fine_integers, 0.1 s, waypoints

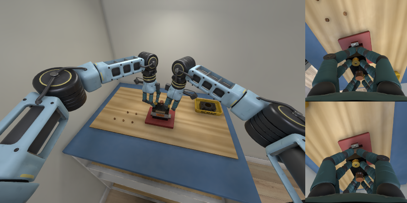R 559 -22 983, 4 9 -99, -94 35 0, 4, tips 19 -12 129, 19 8 128, -19 17 131, -19 -18 131. L 579 81 982, -4 -9 -99, 94 -35 -1, 1, tips 19 10 129, 19 -8 128, -19 -17 131, -19 17 130. Base. Camera 139 13 1386, 74 11 -67, 15 -99 0
55896,-2204,98267,-17438,25070,837,427,1856,-1213,12913,1857,835,12807,-1857,1657,13052,-1857,-1752,13098,57889,8086,98171,25347,17593,-1323,117,1858,985,12916,1857,-751,12798,-1857,-1725,13114,-1857,1658,13043,0,0,0

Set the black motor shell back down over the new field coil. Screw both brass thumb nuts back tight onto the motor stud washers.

55028,-1738,98258,-10133,28708,454,583,1856,-1047,12854,1857,677,12751,-1857,759,12702,-1857,-629,12691,58686,7501,98107,29283,10460,-1515,255,1858,832,12814,1857,-553,12698,-1857,-511,12659,-1857,708,12694,-24,-22,-3
